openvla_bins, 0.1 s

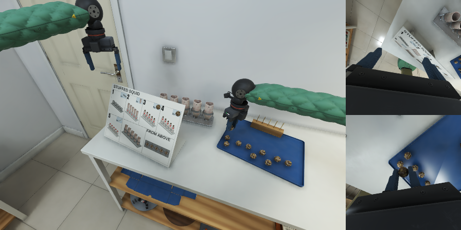R 286 59 746, 0 78 63, 85 -33 41, 26. L -298 -213 674, 0 78 63, 100 0 0, 110. Base. Camera 636, 0 -77 -63

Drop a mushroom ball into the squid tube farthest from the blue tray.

113 118 135 129 122 123 58 128 128 128 128 128 128 255 128 128 128
